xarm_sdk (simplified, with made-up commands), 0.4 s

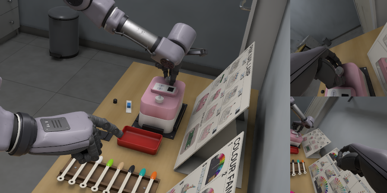R 329 -200 293, 35 33 -88, 64 60 48, 0, tips 32 78 95, 26 110 122, 5 41 64, -11 37 59, -27 36 54. L 332 458 115, -1 0 -100, 42 -91 0, 35, tips 15 -22 124, 23 -72 125, 5 -72 125, -11 -40 62, -27 -38 56. Base. Camera 537 -690 759, -20 82 -53, 95 30 10
right.set_servo_cartesian([329.4, -200.2, 292.6, 151.2, 0.1, 133.0])
right.set_gripper_position(0)
right.move_thumb(32.5, 77.8, 94.8)
right.move_index(26.4, 110.1, 121.8)
right.move_middle(5.0, 40.5, 63.8)
right.move_ring(-11.2, 37.4, 58.6)
right.move_little(-26.8, 36.0, 54.3)
left.set_servo_cartesian([332.0, 457.9, 115.1, -179.8, 0.4, 25.0])
left.set_gripper_position(307)
left.move_thumb(15.2, -22.2, 123.9)
left.move_index(22.7, -71.8, 125.2)
left.move_middle(5.0, -72.1, 124.9)
left.move_ring(-11.4, -40.1, 62.2)
left.move_little(-27.2, -38.0, 56.0)
base.move(0.0, 0.0, 0.0)

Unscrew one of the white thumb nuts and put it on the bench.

right.set_servo_cartesian([329.2, -200.2, 292.5, 151.2, 0.1, 133.0])
right.move_thumb(32.4, 78.6, 94.7)
right.move_index(26.7, 110.2, 121.7)
right.move_middle(5.0, 40.5, 63.7)
right.move_ring(-11.1, 37.2, 58.4)
right.move_little(-26.7, 36.0, 54.2)
left.set_servo_cartesian([330.3, 457.6, 114.7, -180.0, 0.1, -24.4])
left.set_gripper_position(299)
left.move_thumb(15.2, -21.7, 123.9)
left.move_index(22.7, -70.9, 125.2)
left.move_middle(5.0, -72.4, 124.8)
left.move_ring(-11.4, -39.9, 66.0)
left.move_little(-27.4, -37.2, 58.4)
base.move(-0.1, 0.2, 0.0)
